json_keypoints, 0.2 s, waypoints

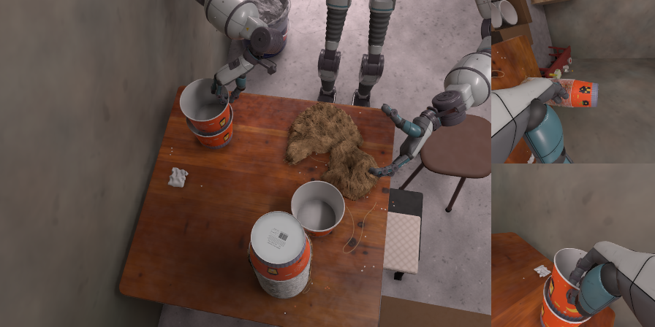R 599 -403 244, 28 -11 -95, 35 -91 21, 0, tips 23 53 149, 31 71 151, 6 68 146. L 774 92 418, 20 -91 36, -88 0 48, 119, tips 21 31 142, 30 -147 143, 6 -148 143. Camera 1406 -39 1619, -38 -17 -91, -20 98 -10
{"right": {"points": [565.6, -388.9, 358.1, 595.5, -393.5, 241.5, 602.5, -411.8, 245.8], "thumb": [23.4, 52.6, 149.3], "index": [30.7, 70.8, 150.9], "middle": [5.9, 67.6, 146.3]}, "left": {"points": [750.9, 201.9, 375.2, 713.3, 92.4, 451.5, 835.3, 92.3, 385.1], "thumb": [21.4, 30.7, 141.8], "index": [29.9, -146.8, 142.6], "middle": [5.6, -147.8, 143.1]}}

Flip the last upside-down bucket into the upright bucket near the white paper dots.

{"right": {"points": [564.8, -388.5, 313.1, 594.8, -392.8, 196.6, 601.9, -411.0, 200.8], "thumb": [24.0, 64.6, 144.3], "index": [30.3, 64.0, 148.3], "middle": [7.0, 63.5, 144.1]}, "left": {"points": [750.9, 201.8, 375.3, 713.2, 92.4, 451.7, 835.3, 92.3, 385.3], "thumb": [21.4, 30.9, 141.7], "index": [30.0, -147.5, 141.8], "middle": [5.5, -148.0, 142.5]}}
